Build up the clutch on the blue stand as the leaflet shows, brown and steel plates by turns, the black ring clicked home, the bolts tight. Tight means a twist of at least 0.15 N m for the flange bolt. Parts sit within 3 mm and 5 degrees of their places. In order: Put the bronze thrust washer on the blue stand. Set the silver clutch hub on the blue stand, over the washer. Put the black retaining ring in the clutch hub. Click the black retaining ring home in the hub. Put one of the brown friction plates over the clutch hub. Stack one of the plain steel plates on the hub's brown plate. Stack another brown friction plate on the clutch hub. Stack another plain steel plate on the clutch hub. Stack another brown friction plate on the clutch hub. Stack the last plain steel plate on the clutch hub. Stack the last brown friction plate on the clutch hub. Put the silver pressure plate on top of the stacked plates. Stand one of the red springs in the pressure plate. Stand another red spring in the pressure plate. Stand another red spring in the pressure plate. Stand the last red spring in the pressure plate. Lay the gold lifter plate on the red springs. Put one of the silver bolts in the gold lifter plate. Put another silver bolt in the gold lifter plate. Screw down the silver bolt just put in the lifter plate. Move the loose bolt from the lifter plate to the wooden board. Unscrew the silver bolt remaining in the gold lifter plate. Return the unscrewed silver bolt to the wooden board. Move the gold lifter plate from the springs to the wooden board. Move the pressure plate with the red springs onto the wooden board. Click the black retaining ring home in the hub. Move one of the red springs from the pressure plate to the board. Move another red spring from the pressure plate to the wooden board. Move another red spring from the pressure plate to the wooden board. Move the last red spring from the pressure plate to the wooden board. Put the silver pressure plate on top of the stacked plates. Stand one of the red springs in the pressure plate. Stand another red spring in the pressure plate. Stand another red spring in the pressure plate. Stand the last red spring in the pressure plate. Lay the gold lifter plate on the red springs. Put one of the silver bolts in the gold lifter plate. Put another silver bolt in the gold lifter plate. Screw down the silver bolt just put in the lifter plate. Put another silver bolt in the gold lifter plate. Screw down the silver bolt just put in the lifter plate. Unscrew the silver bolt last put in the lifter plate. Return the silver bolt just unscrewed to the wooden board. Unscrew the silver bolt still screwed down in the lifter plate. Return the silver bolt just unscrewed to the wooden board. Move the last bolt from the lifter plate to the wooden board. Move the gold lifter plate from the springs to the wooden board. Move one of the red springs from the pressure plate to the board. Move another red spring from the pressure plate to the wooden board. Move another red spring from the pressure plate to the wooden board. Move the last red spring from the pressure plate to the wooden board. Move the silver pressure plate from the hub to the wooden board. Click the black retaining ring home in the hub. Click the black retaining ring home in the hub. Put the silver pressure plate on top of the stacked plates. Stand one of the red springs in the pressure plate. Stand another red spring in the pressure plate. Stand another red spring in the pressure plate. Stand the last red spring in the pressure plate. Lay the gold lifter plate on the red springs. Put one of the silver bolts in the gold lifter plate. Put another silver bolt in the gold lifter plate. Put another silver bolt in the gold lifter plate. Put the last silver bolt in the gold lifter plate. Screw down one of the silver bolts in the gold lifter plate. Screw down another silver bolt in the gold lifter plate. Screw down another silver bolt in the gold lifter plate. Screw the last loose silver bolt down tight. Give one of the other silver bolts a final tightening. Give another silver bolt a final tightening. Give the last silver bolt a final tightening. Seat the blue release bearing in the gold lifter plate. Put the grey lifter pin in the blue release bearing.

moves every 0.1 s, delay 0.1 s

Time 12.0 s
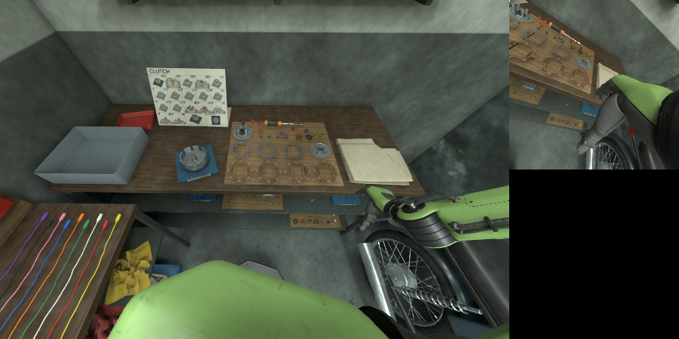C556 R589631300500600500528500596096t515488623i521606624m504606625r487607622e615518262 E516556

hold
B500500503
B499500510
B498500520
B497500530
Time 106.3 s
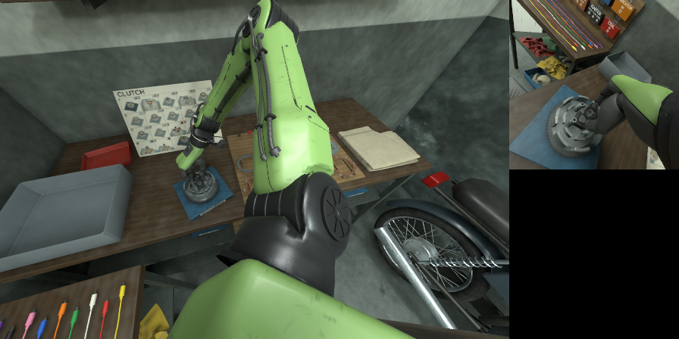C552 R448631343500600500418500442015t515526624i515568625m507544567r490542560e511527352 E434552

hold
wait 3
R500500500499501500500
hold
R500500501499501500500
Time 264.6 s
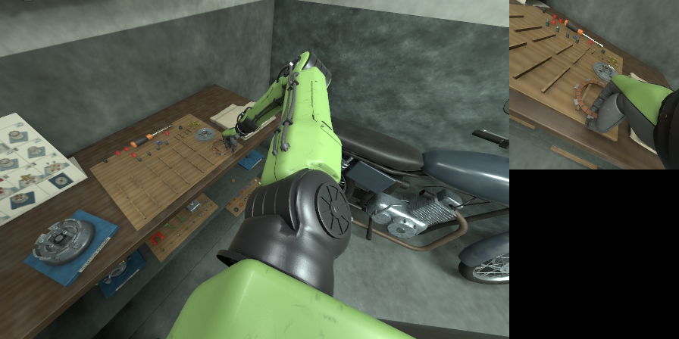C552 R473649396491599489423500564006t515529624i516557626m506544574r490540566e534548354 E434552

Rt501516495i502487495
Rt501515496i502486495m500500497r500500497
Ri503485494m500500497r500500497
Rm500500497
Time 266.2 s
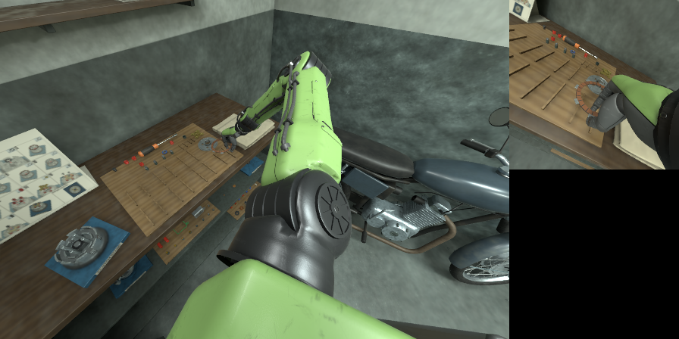C552 R473648396490599489422500563004t515532624i516558626m506545563r490543556e534549354 E434552

R502490498e500487500
hold
hold
hold
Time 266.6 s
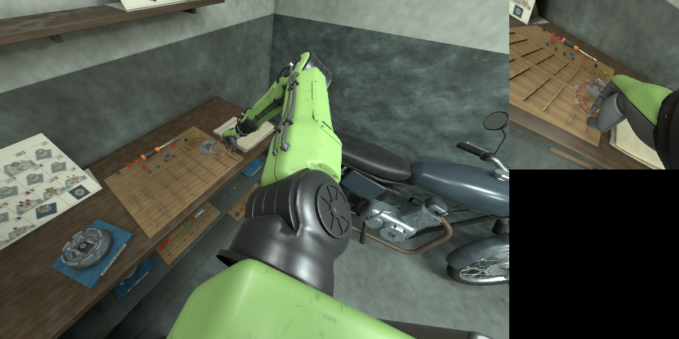C552 R474649396491599489423500564004t515532624i516558626m506545563r490543556e534548354 E434552

hold
R499499499
B503500504
R499499500 B509500514
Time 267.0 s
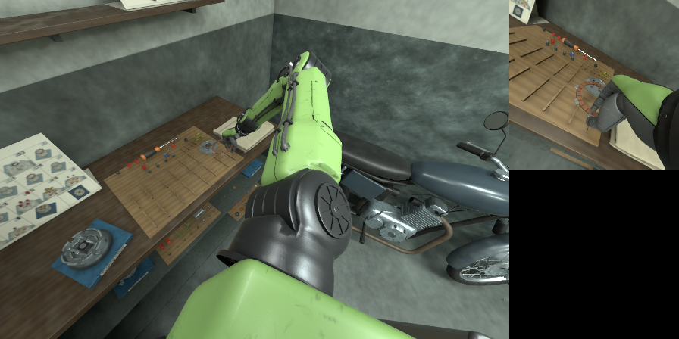C552 R473649396491599489423500564004t515532624i516558626m506545563r490543556e534548354 E434552

B517500529
B525501542
R495501500 B531501553
R495500499 B537502561
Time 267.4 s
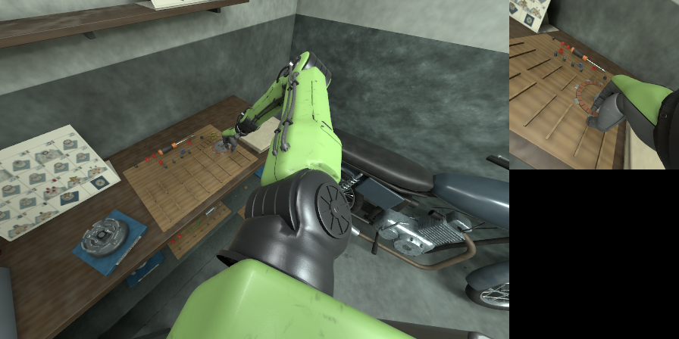C552 R473649396491599489423500564004t515532624i516558626m506545563r490543556e537548353 E434552

B541503569
B543503573
B544503573
B543503572
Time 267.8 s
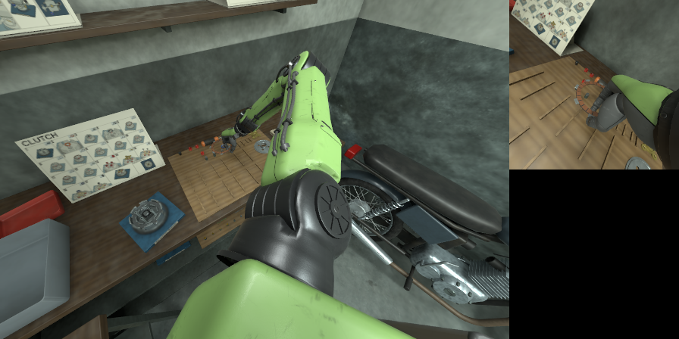C552 R473649395491599489423500564004t515533624i516558626m506545563r490543556e539547352 E434552

B541503569
B537502561
B531502552
B524501542
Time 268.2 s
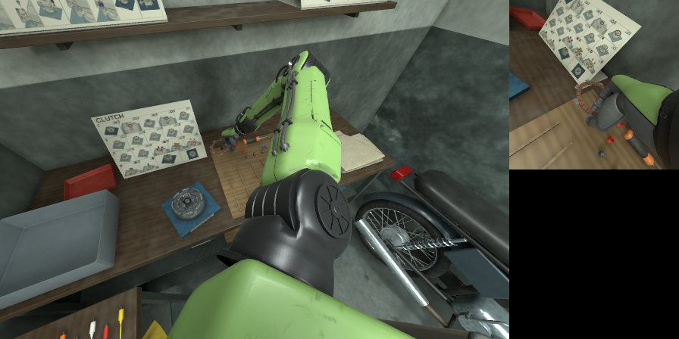C552 R473649395491599489423500564004t515533624i516558626m506545563r490543556e538547353 E434552

B517501529
R504499500 B510501515
hold
hold
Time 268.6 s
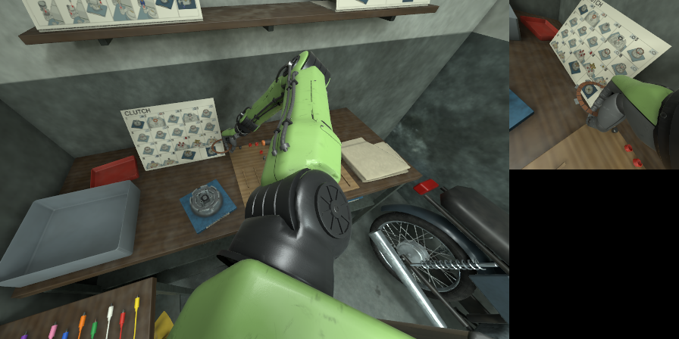C552 R473649396492599489423500564004t515533624i516558626m506545563r490543556e534547354 E434552

hold
hold
hold
hold
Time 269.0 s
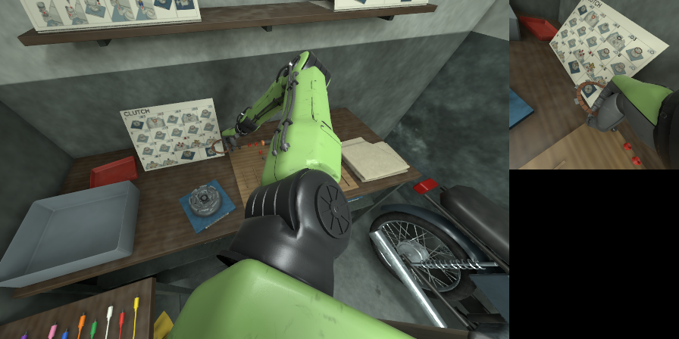C552 R473649396491599489423500564004t515533624i516558626m506545563r490543556e534548354 E434552

hold
hold
R498499494500496500500
R495499489500491500500
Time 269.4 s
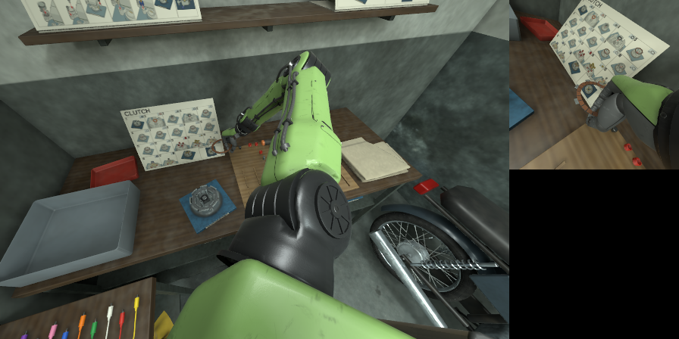C552 R473649396491599489422500563004t515533624i516558626m506545563r490543556e533548354 E434552

R493499483501487500500
R492499479501485500500
R492498477500483500500
R491497477500482500500
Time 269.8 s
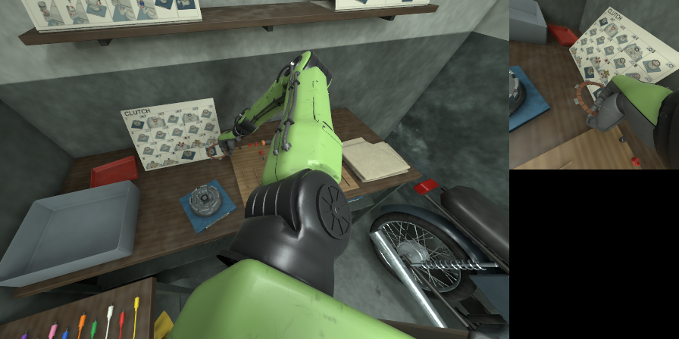C552 R470648388493599489411499546004t515533624i516558626m506545563r490543556e534548354 E434552

R491497476500482500500
R492497476500483500500
R492497475500483500500
R493496475500482500500
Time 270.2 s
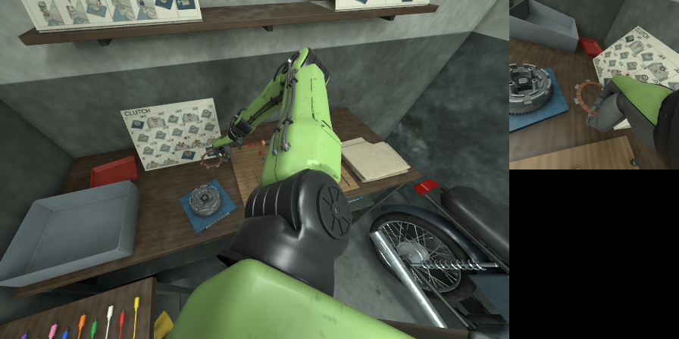C552 R467647378497599487402500521004t515533624i516558626m506545563r490543556e533546354 E434552

R494496475500482501500
R494496475500482501500
R494495475500482500500
R494495475499483500500
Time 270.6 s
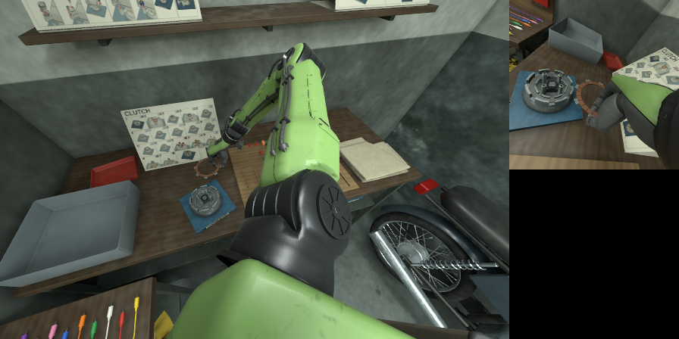C552 R464646367500599487400499494004t515533624i516558626m506545563r490543556e530544354 E434552

R495494474499483500500
R496494474499482500500
R496494475499482500500
R496494475499483500500
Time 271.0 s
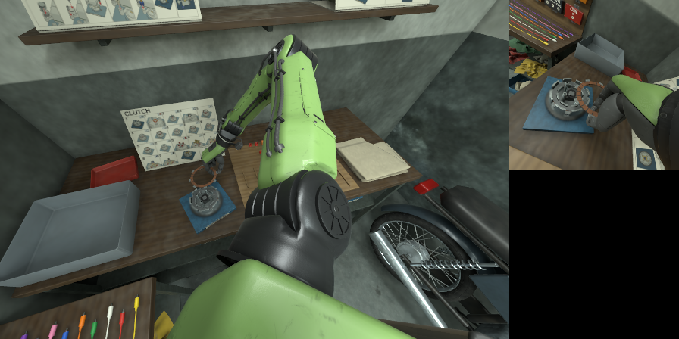C552 R462643356503599487405499468004t515533624i516558626m506545563r490543556e524540355 E434552

R497494477499484501500
R498494479499486501500
R498495484500489500500
R499497488500492500500
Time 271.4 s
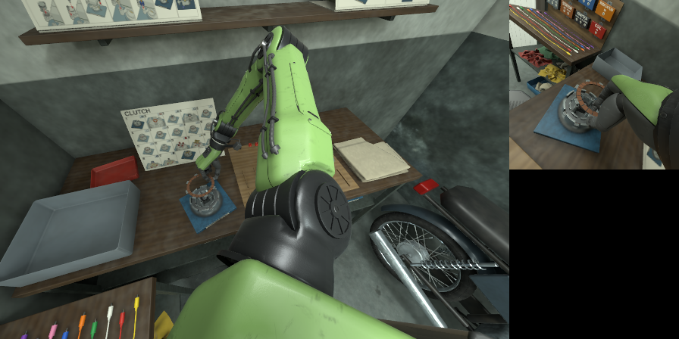C552 R461641346505599487415498448004t515533624i516558626m506545563r490543556e518537355 E434552

R499498493499495500500
R500498496
R500499498500499500500
R500499499
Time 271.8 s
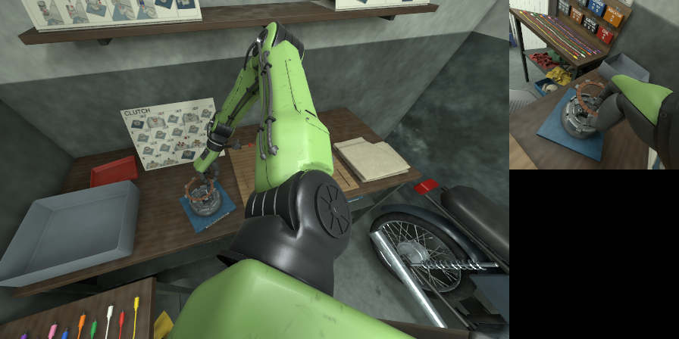C552 R460640344506599487418498442004t515533624i516558626m506545563r490543556e516535354 E434552

hold
hold
R500500500
R500505500e500505500
R500513500e500513500
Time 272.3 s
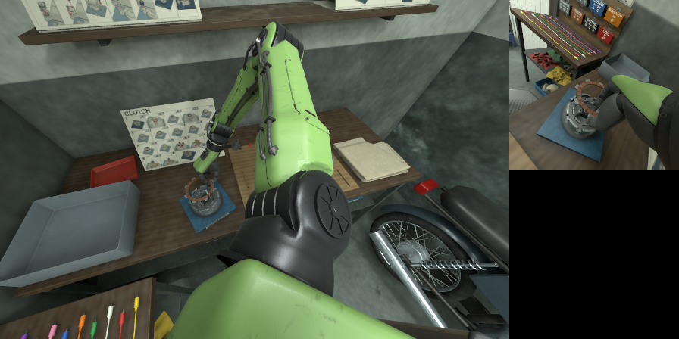C552 R460640344506599487419498442004t515533624i516558626m506545563r490543556e515535354 E434552

R500520500e500520500
R499523500e500522500
R499520500e500521500
R499513500e500514500
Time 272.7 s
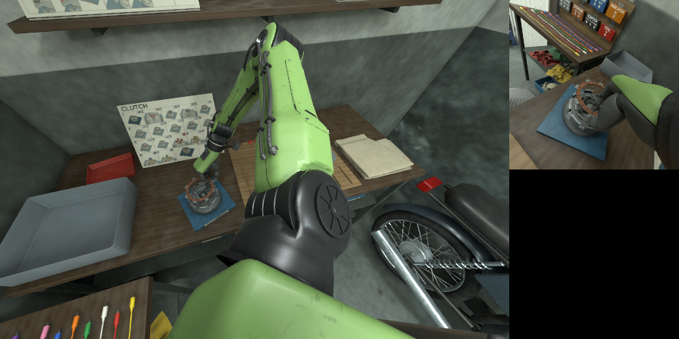C552 R460640344506599487419498442004t515533624i516558626m506545563r490543556e515535354 E434552

R500505500
hold
hold
hold
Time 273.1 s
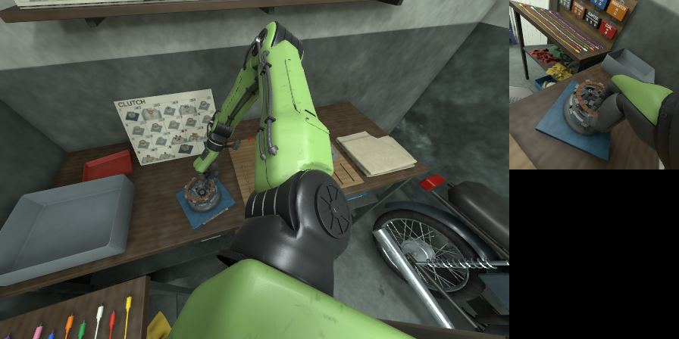C552 R460640344506599487419498442004t515533624i516558626m506545563r490543556e515535354 E434552

hold
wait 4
R500499500
R500498500499499501500
hold
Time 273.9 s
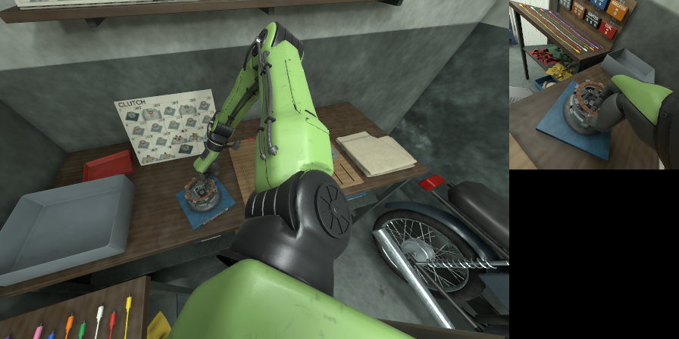C552 R460640344506599487419497442004t515533624i516558626m506545563r490543556e515535354 E434552

hold
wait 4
R500501500t501515496
hold
R500501500
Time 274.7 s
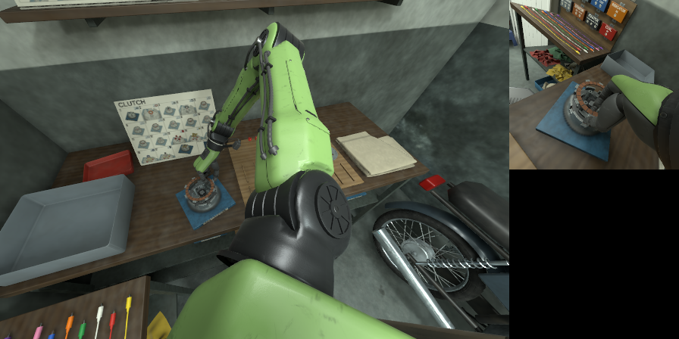C552 R460640344506599486419497441004t515533624i516558626m506545563r490543556e516535354 E434552

R500502500
R500503500
R500503500
R500503500
